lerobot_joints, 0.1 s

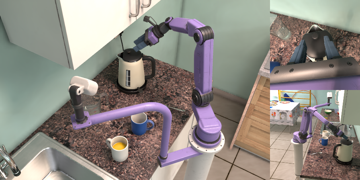R joints 12 -17 9 104 57 55 88, 522 156 1187, 30 72 -63, 92 -38 0, 48. Camera -636 565 2039, 68 -23 -69, -33 -94 -1
{"j1.pos": 12.0, "j2.pos": -17.0, "j3.pos": 8.8, "j4.pos": 104.2, "j5.pos": 57.4, "j6.pos": 54.8, "j7.pos": 87.7, "grip.pos": 51}

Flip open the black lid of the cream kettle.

{"j1.pos": 11.9, "j2.pos": -17.0, "j3.pos": 8.8, "j4.pos": 104.2, "j5.pos": 57.5, "j6.pos": 54.8, "j7.pos": 87.7, "grip.pos": 48}
